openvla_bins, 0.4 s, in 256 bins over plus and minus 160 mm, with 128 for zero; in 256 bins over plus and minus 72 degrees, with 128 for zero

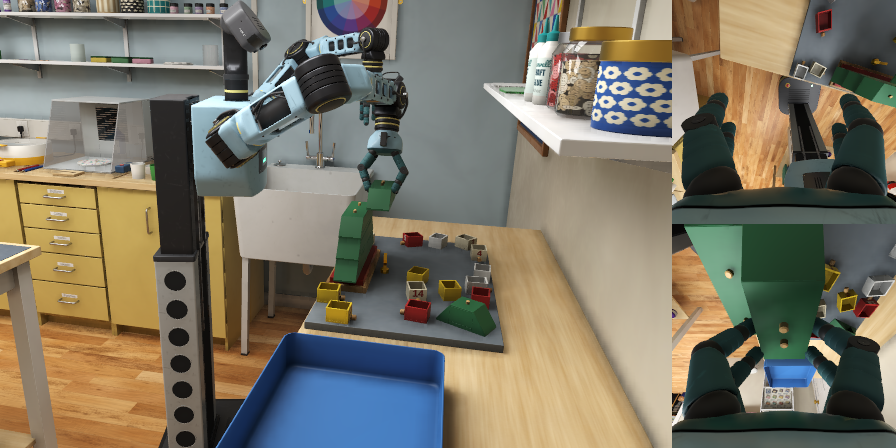R 110 -89 1291, -9 100 -1, 98 8 -19, 47, tips 18 -32 131, 19 32 131, -19 32 131, -19 -32 131. L 102 -313 1590, -3 95 30, 5 30 -95, 112, tips 19 66 131, 19 -66 131, -19 -66 131, -19 66 131. Base. Camera 1417, 2 -95 -30

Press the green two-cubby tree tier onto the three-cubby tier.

115 128 131 128 128 128 74 128 128 128 128 128 128 128 128 128 128 128 128 128 128 128 128 128 128 255 128 128 128 128 128 128 128 128 128 128 128 128 128 128 128
